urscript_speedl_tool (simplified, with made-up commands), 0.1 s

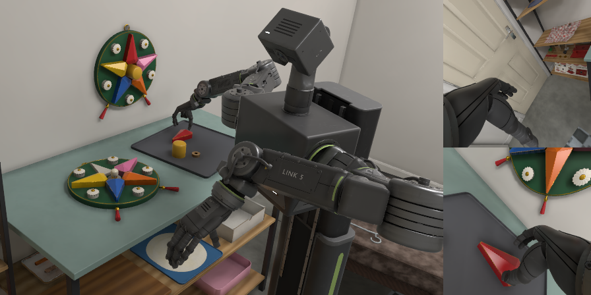R -79 768 1738, 0 100 0, -86 0 50, 52, tips 13 7 104, 20 71 105, 5 72 105, -8 34 55, -18 32 50. L 6 572 713, 0 100 0, 86 0 51, 81, tips 13 10 103, 18 -89 104, 3 -90 105, -11 -90 102, -24 -88 86. Base. Camera 831, 5 44 90, 99 -10 0

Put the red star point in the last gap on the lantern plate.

right: speedl(in_tool([0.000, 0.000, 0.000, 0.00, 0.00, 0.00]), a=5)
right: rq_move(90)
right: set_thumb([0.000, 0.000, 0.000])
right: set_index([0.000, 0.000, 0.000])
right: set_middle([0.000, 0.000, 0.000])
right: set_ring([0.000, 0.000, 0.000])
right: set_little([0.000, 0.000, 0.000])
left: speedl(in_tool([0.000, 0.000, 0.000, 0.00, 0.00, 0.00]), a=5)
left: rq_move(0)
left: set_thumb([0.000, 0.000, 0.000])
left: set_index([0.000, 0.000, 0.000])
left: set_middle([0.000, 0.000, 0.000])
left: set_ring([0.000, 0.000, 0.000])
left: set_little([0.000, 0.000, 0.000])
set_base([0.000, 0.000, 0.00])
